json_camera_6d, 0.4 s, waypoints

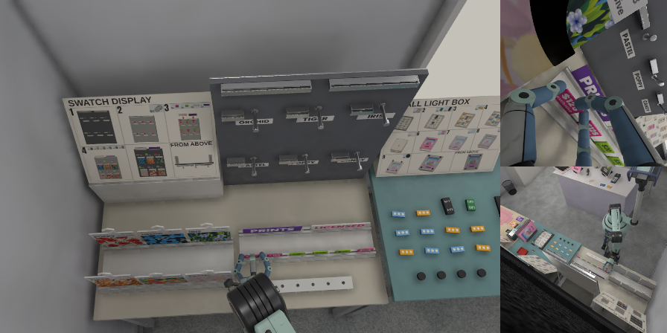R 7 287 1375, -5 -77 64, 85 -37 -37, 38, tips 0 -39 147, -6 -3 134, -30 18 147. Base. Camera 1425, 0 -41 -91
{"arm": {"position": [0.007, 0.287, 1.375], "rotation": [-0.518, -0.523, -0.676, 0.854, -0.367, -0.370], "gripper": 0.038, "thumb": [0.000, -0.039, 0.147], "index": [-0.006, -0.003, 0.134], "middle": [-0.030, 0.018, 0.147]}, "base": [0.000, 0.000, 0.000]}

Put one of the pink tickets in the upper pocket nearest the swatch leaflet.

{"arm": {"position": [0.007, 0.287, 1.374], "rotation": [-0.518, -0.523, -0.676, 0.854, -0.367, -0.370], "gripper": 0.021, "thumb": [0.000, -0.034, 0.147], "index": [-0.005, -0.003, 0.134], "middle": [-0.026, 0.013, 0.146]}, "base": [0.000, 0.000, 0.000]}
